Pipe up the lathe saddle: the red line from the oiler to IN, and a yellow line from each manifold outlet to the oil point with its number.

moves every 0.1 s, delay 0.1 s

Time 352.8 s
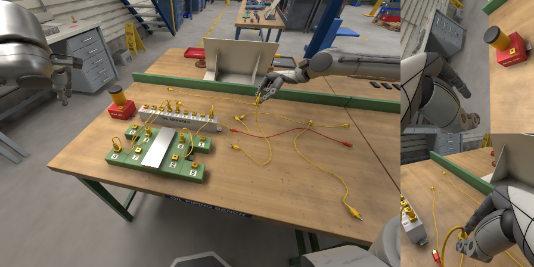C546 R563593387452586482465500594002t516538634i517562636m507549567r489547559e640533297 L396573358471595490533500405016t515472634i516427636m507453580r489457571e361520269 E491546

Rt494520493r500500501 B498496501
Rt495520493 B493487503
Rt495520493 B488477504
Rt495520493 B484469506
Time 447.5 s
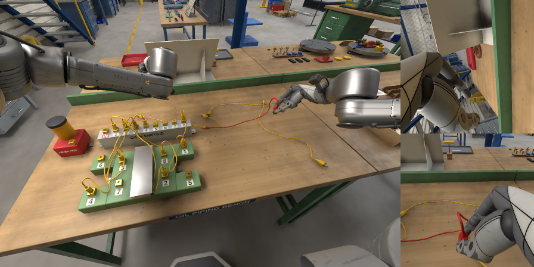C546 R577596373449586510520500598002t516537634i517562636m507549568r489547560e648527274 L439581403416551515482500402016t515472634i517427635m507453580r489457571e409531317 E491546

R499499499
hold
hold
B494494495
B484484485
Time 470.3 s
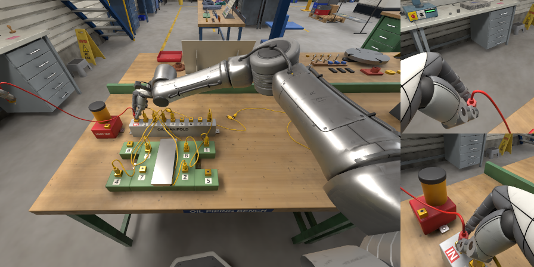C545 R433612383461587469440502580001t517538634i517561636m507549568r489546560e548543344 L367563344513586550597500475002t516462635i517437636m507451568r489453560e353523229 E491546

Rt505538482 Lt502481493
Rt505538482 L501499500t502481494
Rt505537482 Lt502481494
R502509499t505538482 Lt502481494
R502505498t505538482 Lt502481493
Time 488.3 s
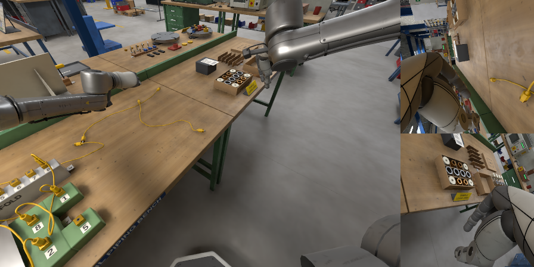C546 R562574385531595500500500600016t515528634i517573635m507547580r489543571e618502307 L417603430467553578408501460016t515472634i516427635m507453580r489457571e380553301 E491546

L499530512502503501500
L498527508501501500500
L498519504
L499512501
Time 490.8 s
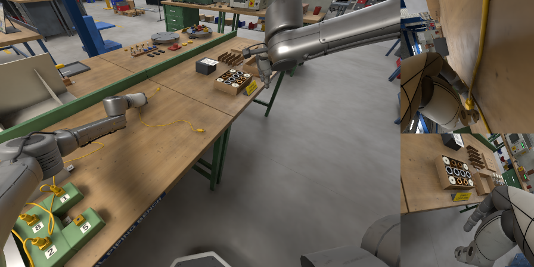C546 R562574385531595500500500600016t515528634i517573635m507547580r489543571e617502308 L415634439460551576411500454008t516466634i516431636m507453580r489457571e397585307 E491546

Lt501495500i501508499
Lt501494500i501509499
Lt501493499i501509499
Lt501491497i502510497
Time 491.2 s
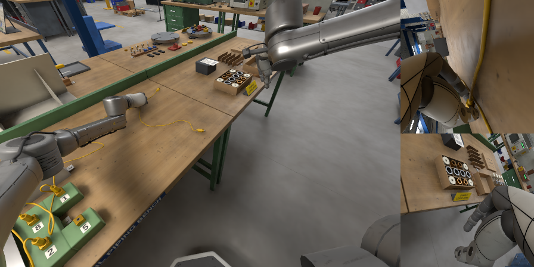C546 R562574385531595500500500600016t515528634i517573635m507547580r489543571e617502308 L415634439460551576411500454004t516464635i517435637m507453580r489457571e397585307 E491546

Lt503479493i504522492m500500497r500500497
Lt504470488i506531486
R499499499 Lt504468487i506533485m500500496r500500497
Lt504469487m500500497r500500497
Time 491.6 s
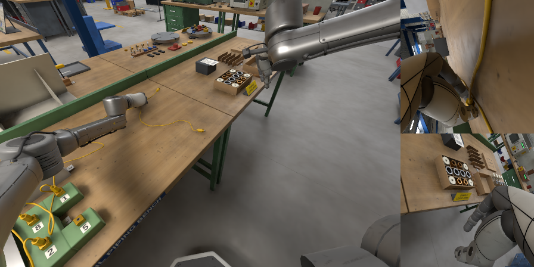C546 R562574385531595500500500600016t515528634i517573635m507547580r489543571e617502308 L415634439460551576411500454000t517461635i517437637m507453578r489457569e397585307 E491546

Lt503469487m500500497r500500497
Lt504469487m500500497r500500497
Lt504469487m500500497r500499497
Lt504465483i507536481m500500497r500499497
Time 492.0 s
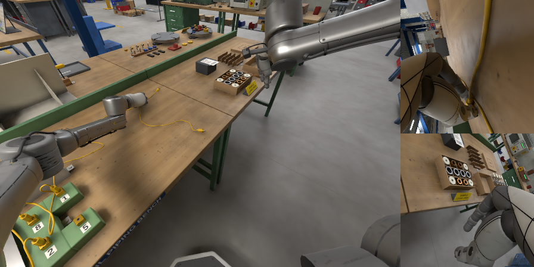C546 R562574385531595500500500600016t515528634i517573635m507547580r489543571e617502308 L415634439460551576411500454000t517461635i517437637m507453574r489456565e397585307 E491546

L499500498t505462481i508540478m500500497r500499497
L499497498t505461481m500500497
L499489498499500500500t505461480m500499497r500499498
L500480498499500499500t505464483i508538480
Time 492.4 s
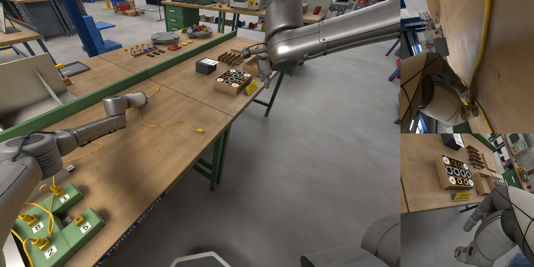C546 R562574385531595500500500600016t515528634i517573635m507547580r489543571e617502307 L415634439460551576411500454000t517460635i517437637m507453570r489455562e397585307 E491546

L501475497498498497500t504469487i506533485m500499498r500498499
L502475495497496494500t503477491i505526489r500498499
L503478493496494490500t502480493i504522491
L503483491494493487500t502480493
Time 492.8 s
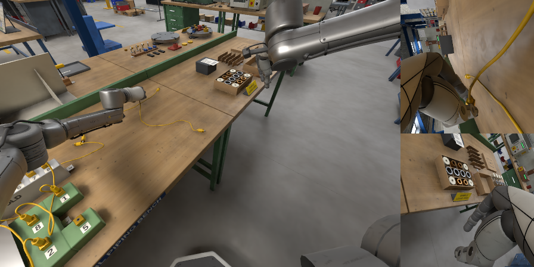C546 R562574384531595500500500600016t515528634i517573635m507547580r489543571e617502307 L415625438460555573413503451000t517461635i517437637m507451567r489453560e392575307 E491546

L503486491493492486500t502479493
L503486490492492485500t503475491i505526490r500501500
L504487490492492485500t503479493i504522492
L503486490493491485500t502477492i504524491
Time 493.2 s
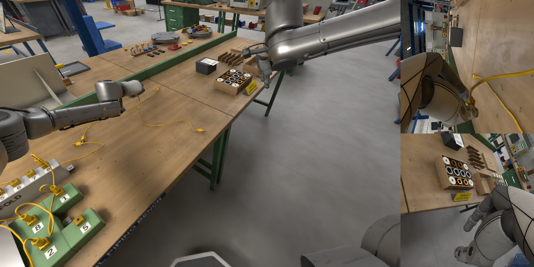C546 R562574384531595500500500600016t515528634i517573635m507547580r489543571e617502307 L417619434466570563421515440001t517461635i517437637m507451567r489453560e389564307 E491546

L504487491493491485500t502479492i504523491
L503487491493492486500t502480493
L503486490493492486500t503480493
L503487490492491485500
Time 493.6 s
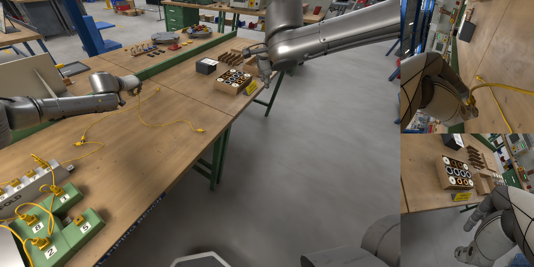C546 R562574384531595500500500600016t515528634i517573635m507547580r489543571e617502307 L419614430475582551434524429001t517461635i517437637m507451567r489453560e386556306 E491546

R498500498 L503488490492491485500
R495502498500500498500 L503488491493492486500t503477491i504524490
R488506498500501495500 L500489492493491486500t503479492i504522491
R480510498500502493500 L499491493493490486500t503479492i500522491e503483501
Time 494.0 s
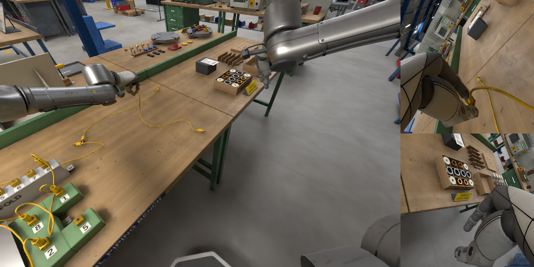C546 R561574384532595500500500600016t515528634i517573635m507547580r489543571e616502308 L420610426489591539450529418001t517461635i521437637m507451567r489453560e385548305 E491546

R472515498499502490500 L498493494492490486500i497522491e505485503
R468518498499503488500 L498494494492490486500e504489502
R466519498499503487500 L498494494492490486500e503492501
R465519497499503486500 L497494494493490487500e503491501
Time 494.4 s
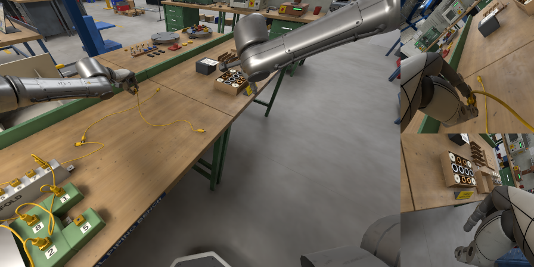C546 R551581384545589497503501600016t515528634i517573635m507547580r489543571e601501319 L420607424504596528469528409000t517461635i524438637m507451567r489453560e385543305 E491546

R466519496499503486500 L498494494493490487500e503493501
R466519497499502487500 L498494493492490487500t506479493i496523490
R467519497499502487500e438514519 L498494493492490487500t507479493
R467520497499503487500e437517516 L499494494492490487500t507479493i499523491
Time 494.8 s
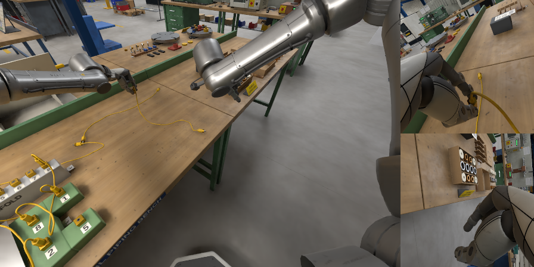C546 R536589383562578494508502600016t515528634i517573635m507547580r489543571e576503330 L420605421521596519489522403000t517461635i522437637m507451567r489453560e385539304 E491546

R466520497500503487500 L498494494492490487500t508478492i504520493
R467520498499502487500 L498495494493490487500t508478492
R468521498499502487500 L498495493493490487500t508479492i504521492
R468522498500502489500 L499494494493491488500t507480493i502523491
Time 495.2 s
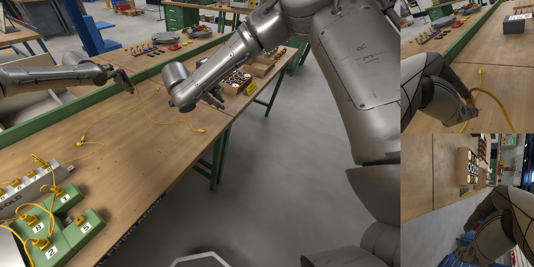C546 R522597382576564489513501599016t515528634i517573635m507547580r489543571e550512335 L419603419537592513507511401000t517461635i519437637m507451567r489453560e383538302 E491546

R468526499500502491500 L500494495495493491500t507480493
R469529501500501494500 L501493496496495494500t507480493
R472531502500500497500e462538496 L501493497t508479493i504522492
R476529502 L501493498499499499500t508479493
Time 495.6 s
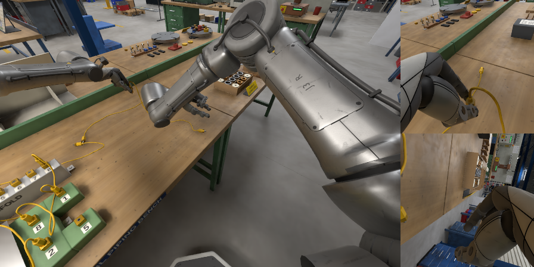C546 R508608382584552486516500599016t515528634i517573635m507547580r489543571e529527336 L419601418550586510519501402000t517461635i517437637m507451567r489453560e382538301 E491546

R483522502 L502494498t508479493
R490513501 Lt507480493
R497505500 Lt507480492
Lt508480492
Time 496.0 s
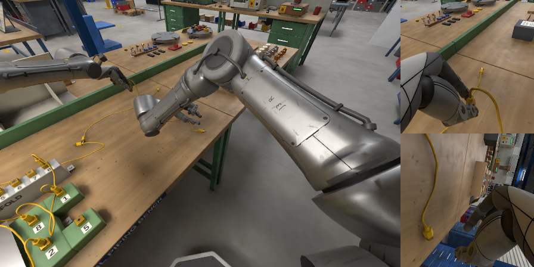C546 R500618383585551486516500599016t515528634i517573635m507547580r489543571e520538334 L419599417550586510520499402000t517460635i518436637m507451567r489453560e382537301 E491546

R502499499 Lt508480492
R501499499500500500500 Lt508480493
Lt508480493
Lt508480493
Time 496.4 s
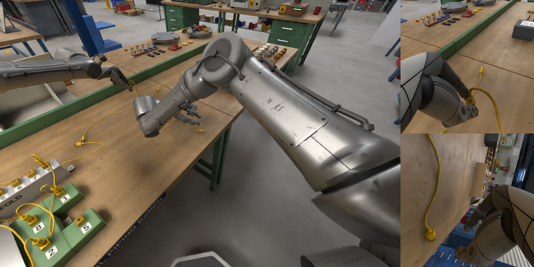C546 R499619383584552486516500599016t515528634i517573635m507547580r489543571e520539334 L419599417550586510520499402000t517460635i518437637m507451567r489454560e382537301 E491546

Lt508480493
R502499499 Lt508480493
R503499499 L502498498t508480493
R504499499 L503498498t508480493
Lt508480493
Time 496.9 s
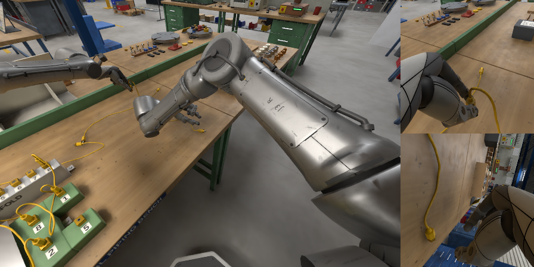C546 R500619383585552486516500599016t515528634i517573635m507547580r489543571e520539334 L419599417550586510520499402000t517461635i518437637m507451567r489454560e382537301 E491546

Lt508480493
Lt508480493
Lt508480493
R502503499t500503500i499498500 Lt508480493
R504514497500499500500t500506499i500496499 Lt508480493
R505525495500498500500t500502500i500501500 Lt508480493
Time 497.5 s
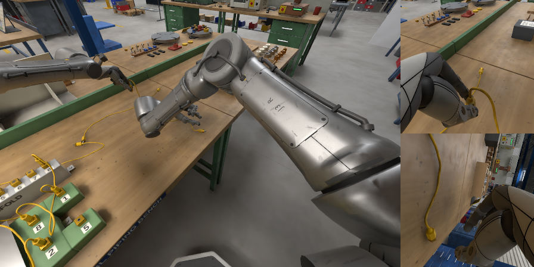C546 R500620383585552486516500599014t515529634i516572635m507547580r489543571e520539334 L419599417550586510520500402000t517461635i518437637m507451567r489453560e382537301 E491546

R505531495t500501500i500499500 Lt508480493
R504529497t501510497i501490498m500500498r500500499 Lt508480493
R503522498t500499500i500501500m500500501r500500501 Lt509480493
R502512498501499500500i499502501m500500501r500500501e494511498 Lt509480493
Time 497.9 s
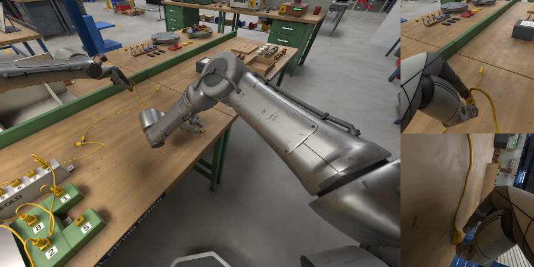C546 R502633382585551487514500599004t516536633i517566634m507547579r489543571e520548335 L419599417550586510520499402000t517461635i518437637m507451567r489453560e382537301 E491546

R501504499 L502498498t509480493
Lt509480493
Lt509480493
Rt500497501 Lt509480493
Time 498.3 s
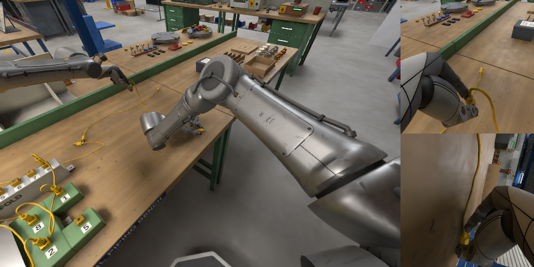C546 R502634382585551489514499599011t516532634i516571636m507547580r489543572e519549334 L419598417550586510520500402000t517461635i518437637m507451567r489453560e382537301 E491546

Rt500501501i500497500 Lt509480493
Rt501504500i501494500 Lt509480493
Rt501505500 Lt509480493
R502501498t501506500i501493500 Lt509480493
Ri501493500 Lt509480493
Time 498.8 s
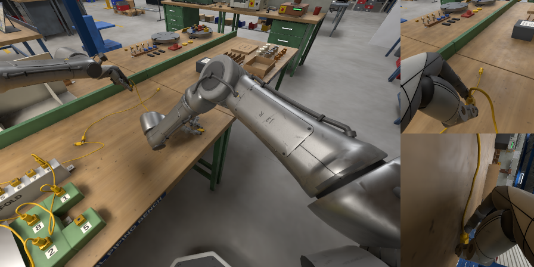C546 R502634382585551489514499599008t516533635i516568636m507547580r489543572e519549334 L419599418550586510520500402000t517461635i518437637m507451567r489453560e382537301 E491546

Rt501507499i501492499 Lt509480493
Rt501508499i501491499 Lt509480493
Ri501491499 Lt509480493
Rt501511497i502489496m500500499r500500499 Lt509480493
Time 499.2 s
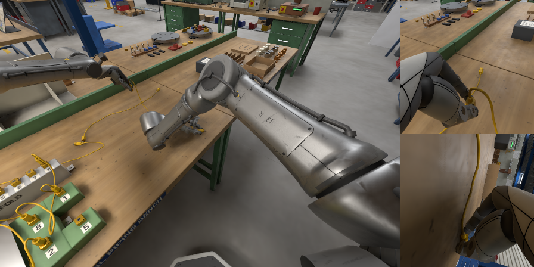C546 R502634382585551489514499599003t516535635i517563637m507547580r489543572e519549335 L419599418550586510520500402000t517461635i518437637m507451567r489453560e382537301 E491546

Rt502521492i504479491m500500497r500500497 Lt509480493
Rt504531487i506470485m500500496 Lt509480493
Rt504530487r500500497 Lt509480493
Rt503530487i506469485m500500497r500500497 Lt510480493
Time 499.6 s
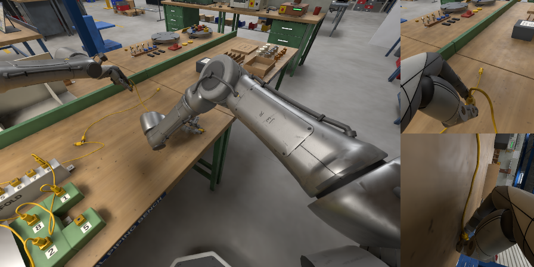C546 R502634382585551489514499599000t516538635i517562636m507547577r489543569e519549335 L419599418550586510520500402000t517461635i518437637m507451567r489454560e382537301 E491546

Rt503530487m500500497r500500497 Lt510480493
Rt503529488m500500497r500500497 Lt510480493
Rt503529488m500500497r500501497 Lt510480493
Rt503529487m500500497r500501497 Lt510480493
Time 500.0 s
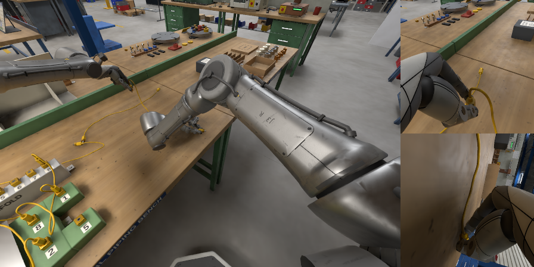C546 R502634382585551489514499599000t516538635i517561636m507547574r489543565e519549335 L419599418550586510520500402000t517461635i518437637m507451567r489453560e382537301 E491546

R501501498t505536483i508463480m500500497r500501497 Lt510480493
R501499498t505538482i508462479m500500497 Lt510480493
R501494499t504538482i508461478m500501497r500501498 Lt510480493
R501485499499500501500t504538482 Lt510480493
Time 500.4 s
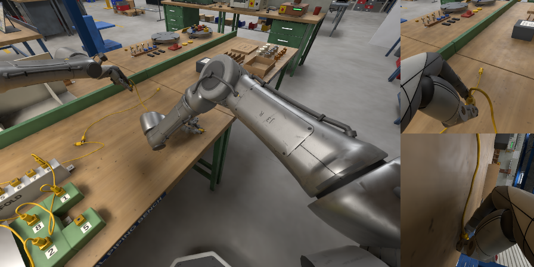C546 R502634382585551489514499599000t516538634i517561636m507547570r489545562e519549334 L419599418550586510520499402000t517461635i518437637m507451567r489454560e382537301 E491546

R501475499500500503500t504533485i507466482m500501498r500501499 L502497497501501500500t510480493
R501468498500499506500t503525490i505473488m500501498r500501499 L503494496t510480493
R501462498499499509500t502518494i504479492r500501499 L503492495500501500500t510480493
R501459498499498513500t502522492i504476490e524459503 L504490493500502500500t510480493
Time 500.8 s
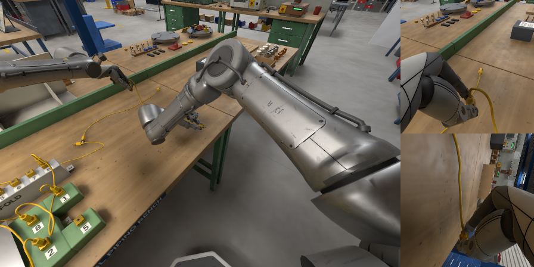C546 R502625382583555489512500599001t516538635i517561636m507549567r489546560e523540335 L420598417551586510519500402000t517461635i518437637m507451567r489453560e382537300 E491546

R501459499499497516500t503526490i503472487 L505488493500503500500t510480493i503523491
R500458498499497518500t503530487i500469484m500500501 L505486492500504500500t510480493
R501458499499498519500t504533485i503465481 L505486492500504500500t510480493i504522492
R501458499499497518500t505536483i506462479r500500501 L504487492500503500500t510480493
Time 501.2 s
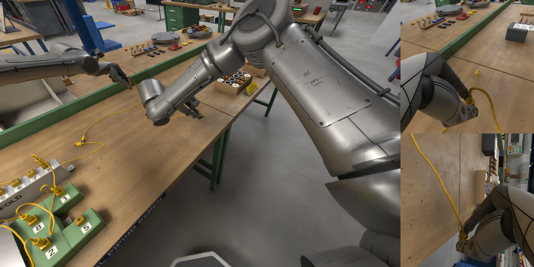C546 R501609382569572492508504600001t516538635i519561636m507549567r489547559e537522336 L421594415551586508515500401000t517461635i517437637m507451567r489454560e380535299 E491546

R501458499499497518500t505538481i507461478 L504487492500503500500t510480493
R501458499499497519500t506538481e540476493 L504487492500503500500t510480493
R502459499499497519500t506538482e540479492 L504486493500503500500t509480493e501496500
R502459499499497518500t506537482e540484492 L504486492500504500500t509480493
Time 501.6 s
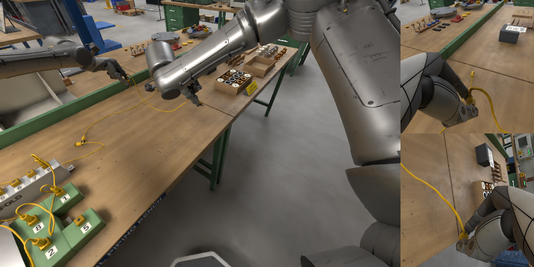C546 R499591382547588494501506600001t517538634i518561636m507549568r489547560e556509334 L422588412551586505510500401000t517461635i517437637m507451567r489453560e378533297 E491546

R502459499498497518500t506537482e538488491 L505487492500504500500t509480493
R501460499498497519500t506538482e537491490 L505488492500503500500t509480493
R501460499499497519500t506538482 L504487493500503500500t509480493
R502460499499497518500t506538482 L504486493500503500500t509480493
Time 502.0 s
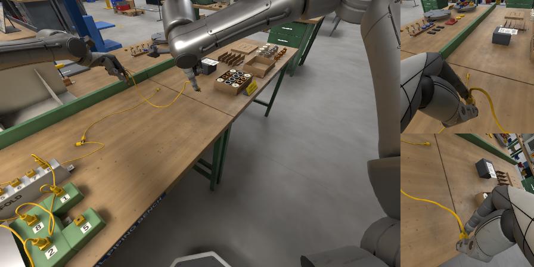C546 R498574382521598494494508600001t516538634i518561636m507549568r489547560e573502330 L423583409552586503505500400000t517461635i517437637m507451567r489453560e377531295 E491546

R503462499499497518500t506538482 L504486492500503500500t509480493
R502466499499497516500t505534484i507464481 L503488493500503501500t509480493
R502472499499497513500t506538482i508461478 L503490494500503500500t509480493
R501480500500498510500t505533485i507466482r500500499 L503493496t509480493
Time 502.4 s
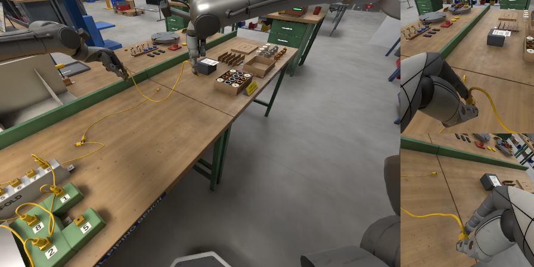C546 R497558381496600493488506599001t516538635i518561636m507549568r489547560e587500325 L424578406551586501501500400000t517461635i517437637m507451567r489453560e376529294 E491546

R501489499500499506500t504525490i505473488m500500499e506499497 L502496497t509480493
R500495499t503518494i504480492e500499499 L501498498t509480493
Lt509480493
Lt509480493
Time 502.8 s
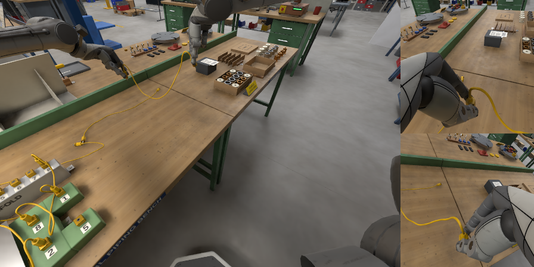C546 R497552382486599493485505599002t516538635i518561636m507549567r489547560e591500323 L425576405552586500499500400000t517461635i517437637m507451567r489453560e376529293 E491546

Lt509480493
Lt509480493
Lt509480493
R500500498 Lt509480493
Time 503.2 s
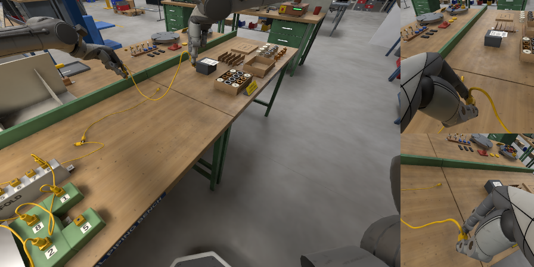C546 R497552382486599492485505599002t516537635i521561637m507549567r489547559e591500323 L425576405552586500499500400000t517461635i517437637m507451567r489453560e376529293 E491546

Rt505519493i500479491m500500501r500500501 L500499499t509480493
Lt509480493
Rt505519493 Lt509480493
Rt506520493 Lt509480493
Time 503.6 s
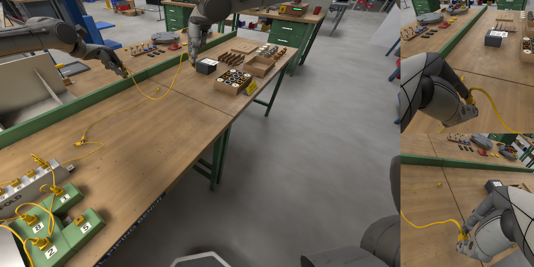C546 R497553381486599492485505599002t516537635i521561637m507549567r489547560e591500323 L424576405552586500499500400000t517461635i517437637m507451567r489453560e376529293 E491546

Rt506520493 Lt509480493
Rt506520493 Lt509480493
Rt507520493 Lt509480493 B496503504
Rt507520493 Lt509480493 B487508513
Rt507520493 Lt509480493 B476515524
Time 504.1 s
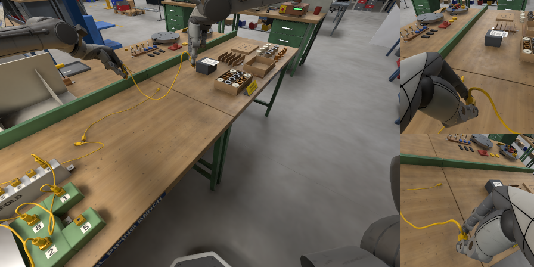C546 R497553381486599492485506599002t516537634i521561637m507549568r489547560e591500323 L424576405552586499499500400000t517461635i517437637m507451567r489453560e375529293 E491546

Rt507520493 Lt509480493 B465521534
Rt508520493 L496496493501500500500t509480493 B457526542
Rt508520493 Lt509480493 B450529549
Rt508520493 Lt509480493 B446531553
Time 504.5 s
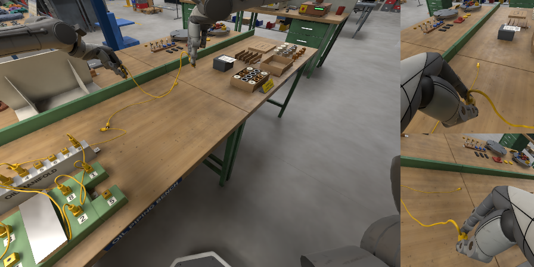C546 R497552381486599492485506599002t516537634i521561637m507549568r489547560e591499322 L424576404551586500499500400000t517461635i517437637m507451567r489453560e375528292 E491546

Rt509520493 Lt509480493i503523491 B445531554
Rt509520493 Lt509480493 B446531553
Rt509520493 Lt510480493i504522492 B449529551
Rt509520493 Lt509480493 B455527545
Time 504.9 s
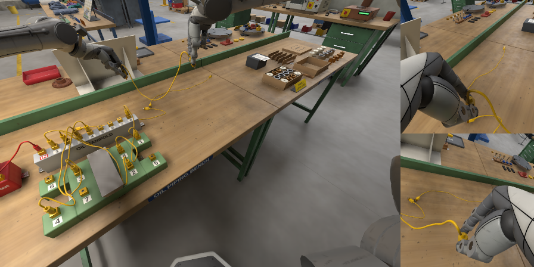C546 R497552381486599492485505599002t516537634i521561637m507549568r489547560e592500323 L425576405551586500499500400000t517461635i517437637m507451567r489453560e376529293 E491546

Rt509520493 Lt510480493 B463522537
Rt510520493 Lt510480493 B472517528
Rt510520493 Lt510480493 B483510518
Rt510520493 Lt510480493 B494504507
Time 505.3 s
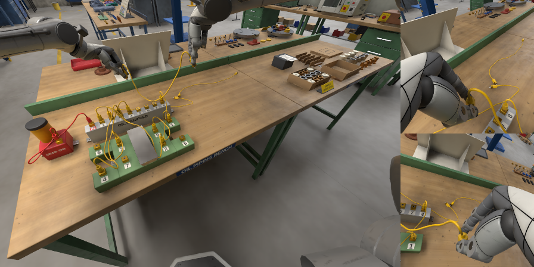C545 R497552382487599493485505599002t516537634i521561637m507549568r489547560e592500325 L425576406552586500499500400000t517461635i517437637m507451567r489454560e378529295 E491546

Rt510520493 Lt510480493
Rt510520493 Lt510480493
Rt510520493 Lt510480493
Rt510520493 Lt510480493
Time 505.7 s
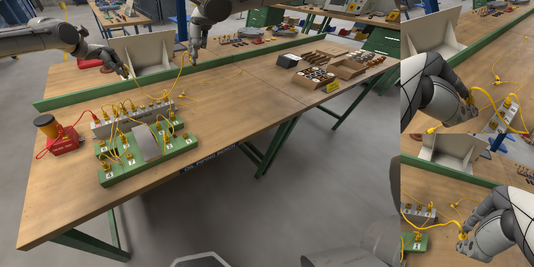C546 R497553382486599492485506599002t516537634i521561637m507549568r489547560e591500323 L425577406551586499499500400000t517461635i517437637m507451567r489454560e376529293 E491546

Rt510520493 Lt510480493
Rt510520493 Lt510480493
Rt510520493 Lt510480493
Rt510520493 Lt510480493
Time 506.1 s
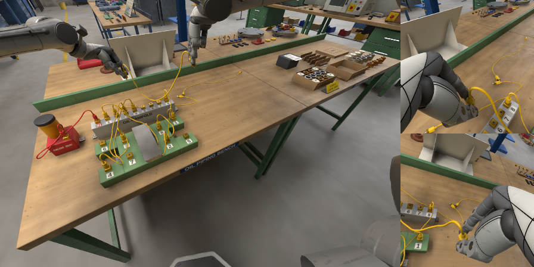C546 R497552382486599493485505599002t516537634i521561637m507549568r489547560e591500324 L425576405551586500499500400000t517461635i517437637m507451567r489454560e376529294 E491546

Rt510520493 L501499499t510480493
Rt510520493 Lt510480493
Rt510520493 Lt510480493
Rt510520493 Lt510480493
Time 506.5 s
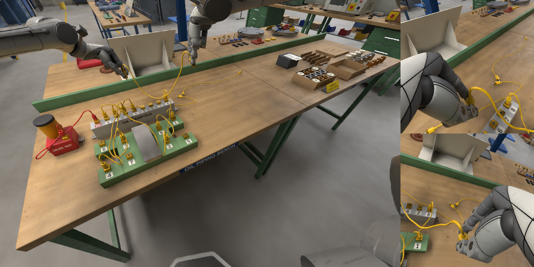C546 R497553381486599492485505599002t516537634i521561637m507549568r489547560e591500323 L424576405551586500499500400000t517461635i517437637m507451567r489454560e376529293 E491546

Rt510520493 Lt510480493
Rt510520493 Lt510480493i504523491
Rt510520493 L501500498t510480493
R502499498500500502500t510520493 L501503498500501500500t509480493
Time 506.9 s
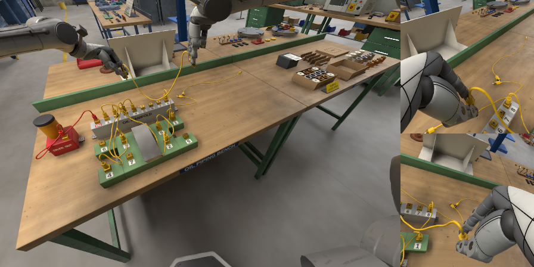C546 R497553382486599492485505599002t516537634i521561637m507549568r489547560e591500323 L424576405551586500499500400000t517461635i518437637m507451567r489454560e376529293 E491546

R502499498500499505500t510520493 L501509498500502500500t509480493i501523491
R503499499500498509500t510520493 L502516499500503500500t509480493
R504499499499498512500t510520493 L502522499500504500500t510480493
R505501499499497515500t510520493 L502530499500505500500t510480493i504522492
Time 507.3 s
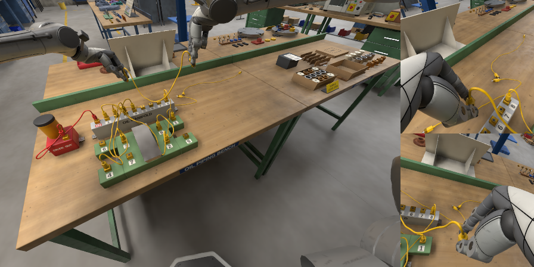C546 R497552381479598492483504598002t516537634i521561637m507549568r489547560e595502323 L425580405551586498497500400000t517461635i517437637m507451567r489454560e376532294 E491546

R505500499499497517500t510522492i501477490 L501533498500505500500t510480493
R505500498499498516500t510522492 L501531498501505500500t509480493e504520508
R504499498499498513500t510526490i504476489 L501525498501504500500t510480493
R503500498499498509500t510524491i504478491 L501517498500503500500t509478492i504524490m500500501
